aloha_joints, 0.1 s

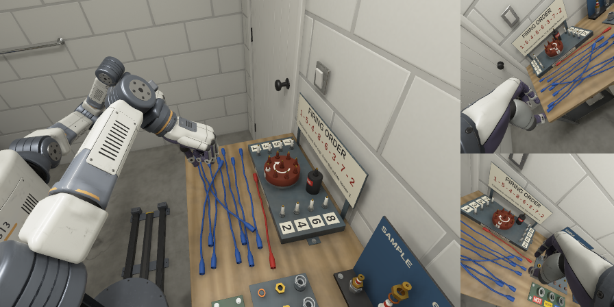R joints 117 8 -88 83 -100 90 -105, 562 66 1175, 0 0 -100, 100 0 0, 13, tips 15 27 125, 15 66 126, 6 43 74, -10 40 66, -22 39 60. L joints -3 74 42 127 81 -98 26, 396 421 1094, 0 0 -100, -100 0 0, 13, tips 15 -27 125, 15 -67 126, 6 -44 75, -10 -40 66, -21 -39 60. Torso joints 660. Base. Camera 614 -375 1580, 3 74 -67, 99 -13 -10
[-0.047, 1.295, 0.726, 2.213, 1.409, -1.708, 0.450, 0.14, 0.015, -0.027, 0.125, 0.015, -0.067, 0.126, 0.006, -0.044, 0.075, -0.010, -0.040, 0.066, -0.021, -0.039, 0.060, 2.034, 0.146, -1.530, 1.456, -1.752, 1.564, -1.833, 0.13, 0.015, 0.027, 0.125, 0.015, 0.066, 0.126, 0.006, 0.043, 0.074, -0.010, 0.040, 0.066, -0.022, 0.039, 0.060, 0.660, 0.000, 0.000, 0.000]

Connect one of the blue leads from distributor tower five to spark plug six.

[-0.046, 1.300, 0.723, 2.218, 1.412, -1.706, 0.458, 0.14, 0.015, -0.027, 0.125, 0.015, -0.066, 0.126, 0.006, -0.043, 0.075, -0.010, -0.040, 0.066, -0.021, -0.039, 0.060, 2.034, 0.153, -1.529, 1.464, -1.751, 1.563, -1.832, 0.14, 0.015, 0.027, 0.125, 0.015, 0.067, 0.126, 0.006, 0.043, 0.074, -0.010, 0.040, 0.066, -0.021, 0.039, 0.060, 0.660, -0.002, 0.050, -0.009]
